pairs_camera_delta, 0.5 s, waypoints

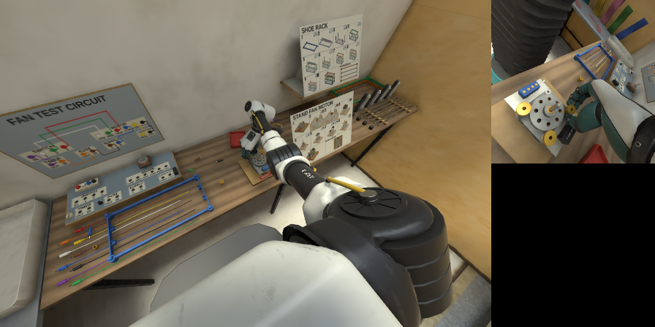R 26 -41 835, 0 58 82, -69 60 -42, 16, tips 15 32 124, 25 63 125, 5 63 125, -10 42 57, -22 41 52. Base. Head -29 55. Camera 1553, 0 -57 -82

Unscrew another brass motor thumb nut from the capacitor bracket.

position x=+1 y=+1 z=+1 rotation rx=+0.2 ry=+28.6 rz=+40.3 grip=+6 thumb thumb_x=+0 thumb_y=-3 thumb_z=+0 index index_x=-1 index_y=+2 index_z=+0 middle middle_x=+0 middle_y=+3 middle_z=+0 ring ring_x=+0 ring_y=-1 ring_z=+1 little little_x=+0 little_y=+0 little_z=+1 | base forward=+0 left=+0 turn_left=+0.0
